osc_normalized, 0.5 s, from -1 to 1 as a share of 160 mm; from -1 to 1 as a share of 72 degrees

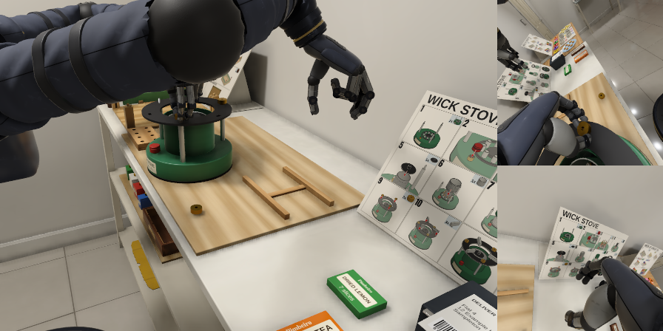R 609 -330 261, 0 1 -100, 77 -64 0, 56, tips 15 11 124, 24 82 125, 6 82 126, -10 40 66, -21 39 60. L 442 -4 185, 0 0 -100, -6 100 0, 17, tips 17 -29 125, 24 -62 126, 6 -60 125, -10 -43 56, -22 -42 50. Base. Camera 103 -832 479, 48 76 -43, 85 -53 2

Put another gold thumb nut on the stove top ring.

[0.000, 0.000, 0.000, 0.000, 0.000, 0.000, -0.16, 0.000, 0.000, 0.000, 0.000, 0.000, 0.000, 0.000, 0.000, 0.000, 0.000, 0.000, 0.000, 0.000, 0.000, 0.000, -0.003, 0.002, -0.001, -0.002, 0.000, -0.763, 0.95, -0.007, 0.004, -0.005, 0.000, 0.000, 0.000, 0.000, 0.000, 0.000, 0.000, 0.000, 0.000, 0.000, 0.000, 0.000, 0.000, 0.000, -0.001]
